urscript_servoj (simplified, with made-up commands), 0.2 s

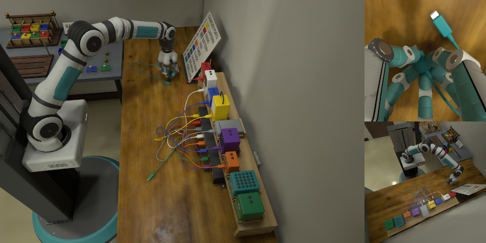R joints -39 43 71 -1 65 -98, 576 407 32, 2 -2 -100, -74 67 -2, 17, tips 0 -24 145, 14 -5 147, 8 10 146, -7 10 146, -13 -5 147. Torso joints 470. Base. Camera 509 -632 906, 9 62 -78, 99 -13 1
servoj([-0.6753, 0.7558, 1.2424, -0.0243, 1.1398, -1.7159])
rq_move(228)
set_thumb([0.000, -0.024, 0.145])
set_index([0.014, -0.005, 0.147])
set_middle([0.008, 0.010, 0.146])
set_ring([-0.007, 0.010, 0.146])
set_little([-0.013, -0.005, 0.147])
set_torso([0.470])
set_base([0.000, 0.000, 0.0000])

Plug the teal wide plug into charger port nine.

servoj([-0.6750, 0.7540, 1.2404, -0.0242, 1.1433, -1.7164])
rq_move(254)
set_thumb([0.000, -0.022, 0.145])
set_index([0.007, -0.003, 0.143])
set_middle([0.005, 0.006, 0.144])
set_ring([-0.004, 0.006, 0.143])
set_little([-0.006, -0.002, 0.143])
